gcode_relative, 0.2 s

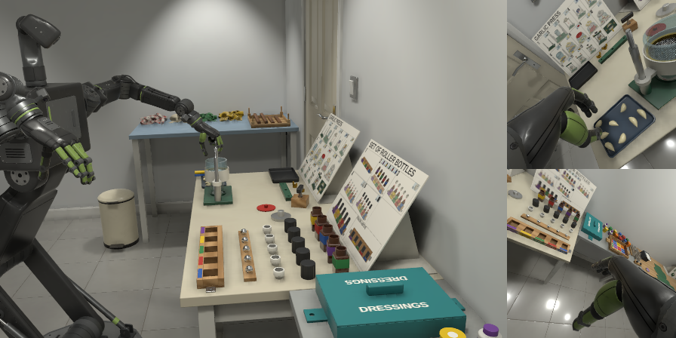R 364 -424 313, -1 0 -100, 100 0 -1, 96, tips 15 -12 123, 21 106 124, 4 106 125, -13 107 122, -28 104 102. L 423 527 126, 0 0 -100, -99 -13 0, 27, tips 15 -25 124, 24 -67 126, 6 -67 125, -10 -40 66, -21 -39 59. Base. Camera 966 -1310 597, -18 94 -28, 98 18 -3

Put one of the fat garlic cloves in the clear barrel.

T2 G91 G1 X-0.1 Y0.5 Z-4.0 A0.0 B0.0 C0.0 S21.8
T2 M100 (thumb) 0.0 -0.5 -0.2
T2 M100 (index) 0.0 0.5 -0.2
T2 M100 (middle) 0.0 -0.5 -0.2
T2 M100 (ring) 0.0 0.0 -0.1
